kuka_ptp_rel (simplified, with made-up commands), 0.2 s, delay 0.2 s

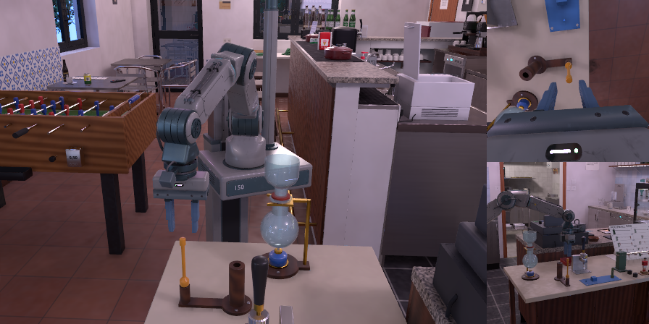R joints 26 48 -17 63 13 71 -16, 594 -362 1005, -1 0 -100, -43 -90 0, 40. Torso joints 536. Base. Camera 1400 -547 1449, -87 35 -34, 37 93 1

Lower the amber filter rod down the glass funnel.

PTP_REL {A1 0.02, A2 0.09, A3 0.00, A4 -0.10, A5 0.01, A6 0.02, A7 0.01}
